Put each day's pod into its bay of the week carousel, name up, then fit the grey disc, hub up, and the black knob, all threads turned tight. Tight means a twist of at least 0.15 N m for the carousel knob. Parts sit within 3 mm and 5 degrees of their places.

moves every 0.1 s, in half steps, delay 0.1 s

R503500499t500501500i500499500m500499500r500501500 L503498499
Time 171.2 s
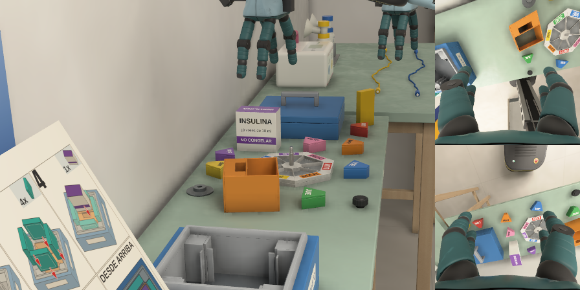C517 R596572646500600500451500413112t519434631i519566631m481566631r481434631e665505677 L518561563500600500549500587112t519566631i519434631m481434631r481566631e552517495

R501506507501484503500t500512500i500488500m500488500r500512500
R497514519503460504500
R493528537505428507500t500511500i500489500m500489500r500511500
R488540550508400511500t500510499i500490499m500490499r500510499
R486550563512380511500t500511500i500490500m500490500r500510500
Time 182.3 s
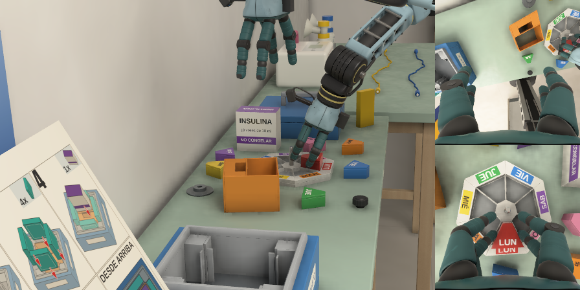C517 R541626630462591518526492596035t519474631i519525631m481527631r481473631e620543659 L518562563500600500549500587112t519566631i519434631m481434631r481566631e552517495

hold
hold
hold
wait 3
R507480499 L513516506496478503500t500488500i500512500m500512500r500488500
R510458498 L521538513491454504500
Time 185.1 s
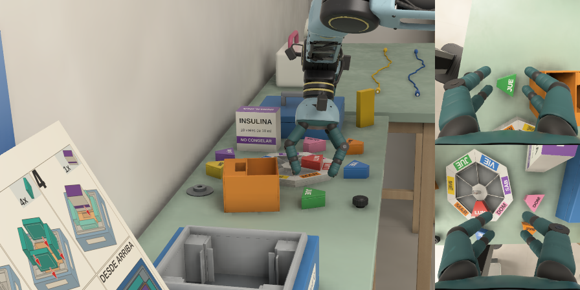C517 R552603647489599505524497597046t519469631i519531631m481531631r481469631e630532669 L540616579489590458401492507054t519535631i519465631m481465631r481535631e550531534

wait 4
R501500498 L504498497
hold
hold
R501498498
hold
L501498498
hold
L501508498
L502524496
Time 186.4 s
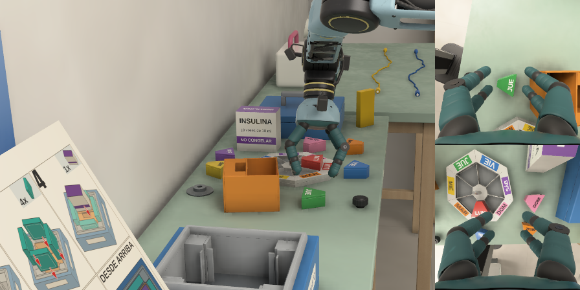C517 R552603647489599505524498597046t519469631i519531631m481531631r481469631e629532669 L540616579489590458401492507054t519535631i519465631m481465631r481535631e550531533

L502540496
L502550496
L501548498
L502542496
L501530498t500496500i500506500m500506500r500494500
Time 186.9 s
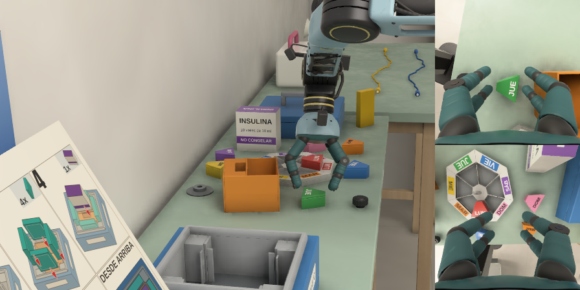C517 R552603647489599505524497597046t519469631i519531631m481531631r481469631e629532669 L540624578490590458401492507054t519535631i519465631m481465631r481535631e550535535

L503520499t500486498i500522496m500522496r500478496
Lt500493500i500510499m500510499r500490499
Lt500501500i500497500m500497500r500503500
Lt500506501
L501502498t500501501i500495502m500499501r500500501
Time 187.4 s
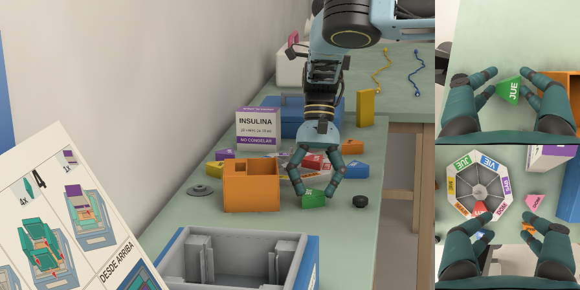C517 R552603647489599505524498597046t519469631i519531631m481531631r481469631e629532669 L541627578489590458401492507042t519530631i519472630m481470631r481531631e551538536

Li500499501
Lt500498500m500502500r500498500
hold
hold
L501492498r500499500
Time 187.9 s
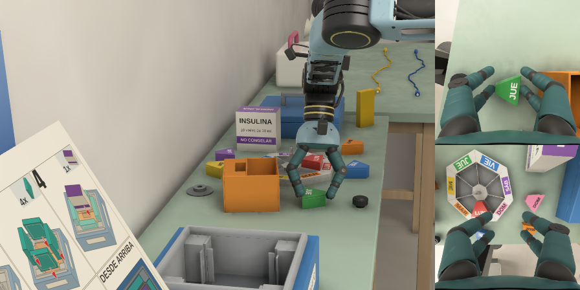C517 R552603647489599505524498597046t519469631i519531631m481531631r481469631e629532669 L541627578489590458401492507041t519528631i519471631m481470631r481530631e551538536

L501482498m500501500
L501462498m500502500r500498500
L505442498
L518412496
L533392492
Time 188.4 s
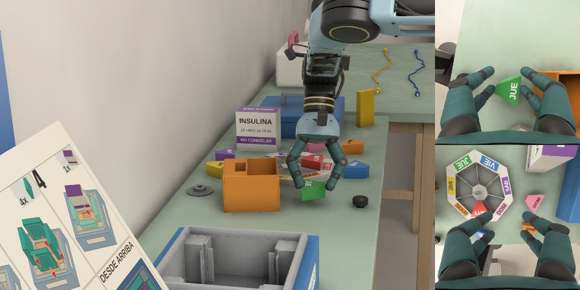C517 R552603647489599505524498597046t519469631i519531631m481531631r481469631e629532669 L541622578489590459401492507041t519528631i519471631m481471631r481529631e550535535

L543396490r500498500
L546416489m500502500
L533448492
hold
Lr500497499
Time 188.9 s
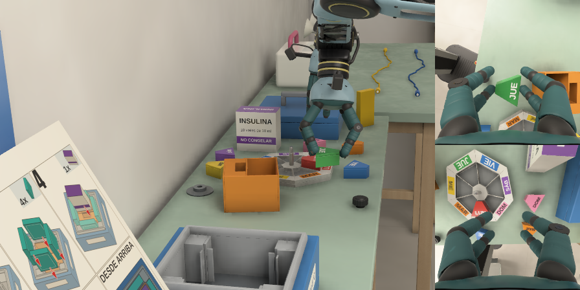C517 R552603647489599505524498597046t519469631i519531631m481531631r481469631e629533669 L548605577489590459401491508041t519529631i519471631m481471631r481529631e550525529

Lm500503499
hold
hold
B502500496
B508502483
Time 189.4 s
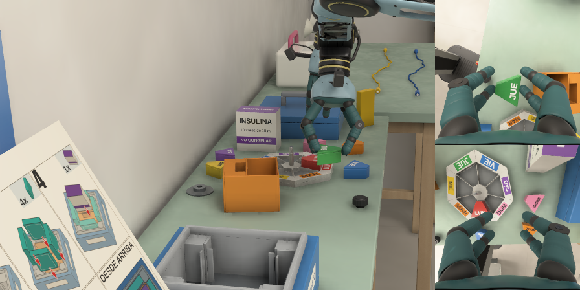C517 R552603647489599506525497597046t519469631i519531631m481531631r481469631e629532669 L548605577489590458401492508041t519529631i519471631m481471631r481529631e550525530

B517504466
Lm500503500 B525505449
Lr500497500 B530505438
B533506431
B533506432
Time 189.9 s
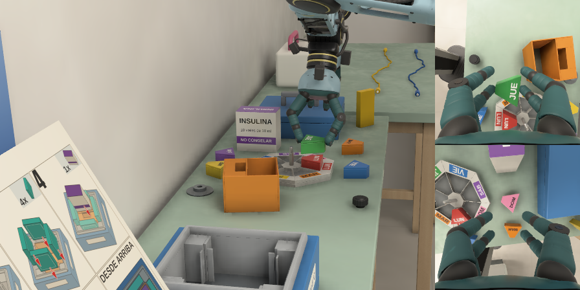C517 R558604669490599507542497591046t519469631i519531631m481531631r481469631e638533677 L541605602482590461404492525041t519529631i519471631m481471631r481529631e535525555

B530505438
B524504451
B516503467
Lm500504499 B507502485
hold
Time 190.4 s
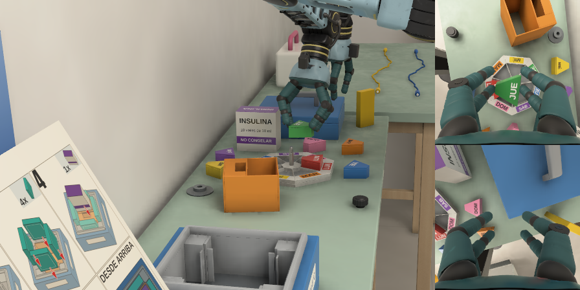C517 R566604688491599509555498583046t519469631i519531631m481531631r481469631e647532683 L539605624476590464409492540041t519529631i519471631m481471631r481529631e526525578

hold
Lr500496499
hold
Lm500503500
hold
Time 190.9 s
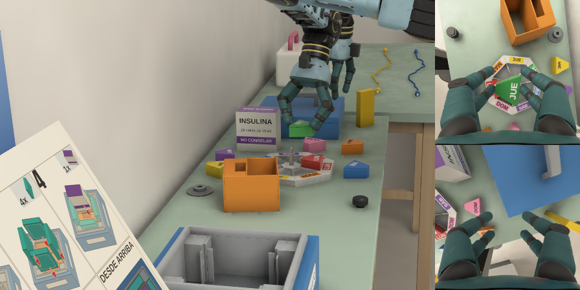C517 R566603687491599509555498584046t519469631i519531631m481531631r481469631e647533683 L539605623476590464409492540041t519529631i519471631m481471631r481529631e526525577

hold
L503498495
hold
Lm500504499
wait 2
Lm500504499
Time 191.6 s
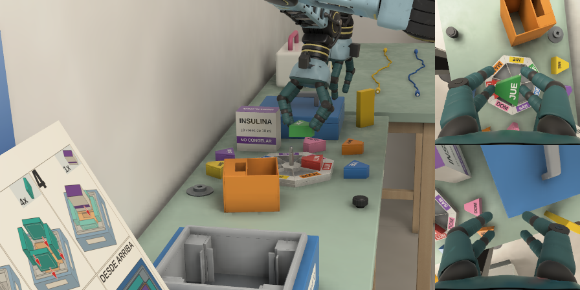C517 R566603687491599509555498584046t519469631i519531631m481531631r481469631e647532683 L539605623476590464409492540041t519529631i519471631m481471631r481529631e526525577

L499498497500496500500
L487500500500480500500
L469504504502458501500
L446510509503432499500
L431514512504412500500
L429516511504410500500r500496500
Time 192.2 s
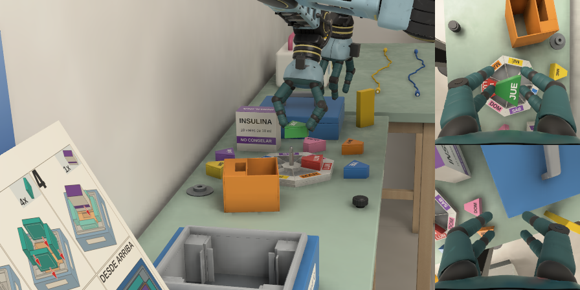C517 R567603687491599509555498584046t519469631i519531631m481531631r481469631e647532683 L535606624485591460402492518041t519529631i519471631m481471631r481529631e525528576

L436518511504420502500
L454516506502440501500m500504500
L470516505502460501500
L486516502502478501500
L495516502
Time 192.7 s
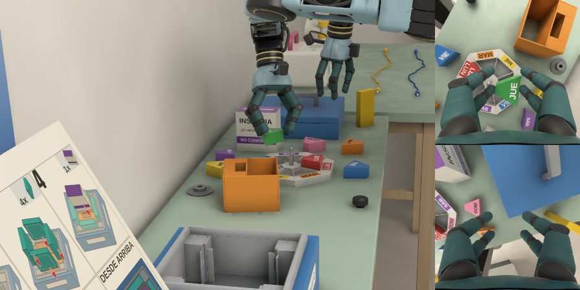C517 R566603687491599509555497584046t519469631i519531631m481531631r481469631e647532683 L525609625504591459404492473041t519529631i519471631m481471631r481529631e524532576

hold
Lm500505499r500496499
hold
hold
L502516496
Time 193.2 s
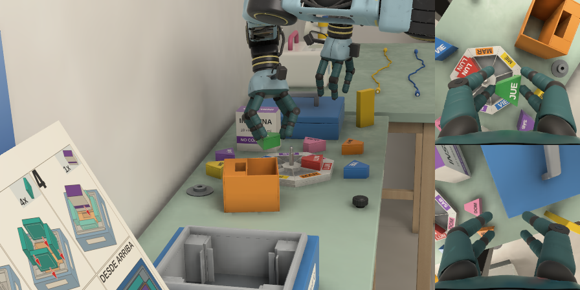C517 R566603687491599509555497584046t519469631i519531631m481531631r481469631e647532683 L524611626505591459405492470041t519529631i519471631m481471631r481529631e524533576

L504532496
L504546496
L505550498
L505548498
L505542498
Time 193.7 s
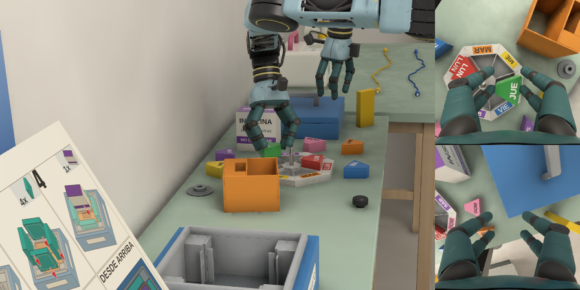C517 R566603687491599509555497584046t519469631i519531631m481531631r481469631e647532683 L524618626505591459405492470041t519529631i519471631m481471631r481529631e525536577

L505534498
L504526497
L504522497
L503518499t500505500i500496500m500500499r500500499
L503512499m500499499r500501499
